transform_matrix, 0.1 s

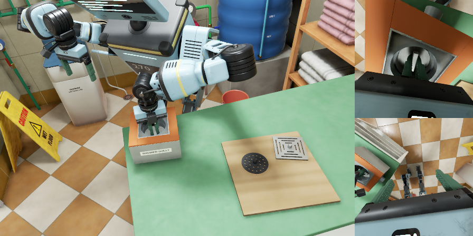R 420 -101 266, 0 0 -100, 0 -100 0, 110. L 427 192 76, 0 0 -100, -65 76 0, 10. Base. Camera 986 644 784, -63 -38 -68, -44 89 -10
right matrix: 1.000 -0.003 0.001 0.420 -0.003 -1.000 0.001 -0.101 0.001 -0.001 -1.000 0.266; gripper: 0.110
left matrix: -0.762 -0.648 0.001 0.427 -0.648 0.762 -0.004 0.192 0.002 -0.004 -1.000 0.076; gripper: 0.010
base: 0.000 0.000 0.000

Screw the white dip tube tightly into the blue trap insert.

right matrix: 1.000 -0.003 0.000 0.420 -0.003 -1.000 0.001 -0.101 0.000 -0.001 -1.000 0.266
left matrix: -0.975 -0.223 0.008 0.430 -0.223 0.975 0.004 0.192 -0.009 0.002 -1.000 0.074; gripper: 0.000
